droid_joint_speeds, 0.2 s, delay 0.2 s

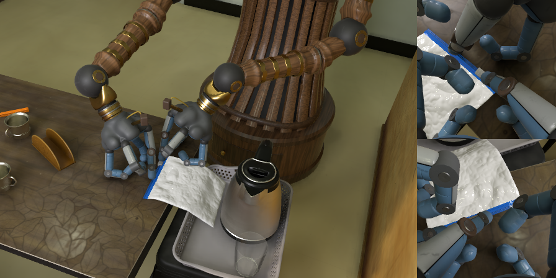R joints 7 42 -7 39 46 -76 47, 848 -116 18, 14 63 -76, 57 -68 -46, 15, tips 0 0 179, 34 0 132, 0 35 132, -34 0 132. L joints 14 27 -56 75 24 -51 132, 771 -113 17, 48 -43 -77, -8 -89 45, 15, tips 0 1 179, 34 0 132, 0 -34 132, -35 0 132. Torso joints 184. Camera 1538 280 842, -71 -25 -66, -38 92 6

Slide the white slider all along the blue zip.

[0.00, 0.00, 0.00, 0.01, 0.00, 0.00, 0.00, 0.94, 0.000, 0.000, 0.000, 0.000, 0.000, 0.000, 0.000, 0.000, 0.000, 0.000, 0.000, 0.000, -0.05, 0.07, 0.03, -0.10, 0.06, 0.04, -0.03, 0.93, 0.000, 0.000, 0.000, 0.000, 0.000, 0.000, 0.000, 0.000, 0.000, 0.000, 0.000, 0.000, 0.000]
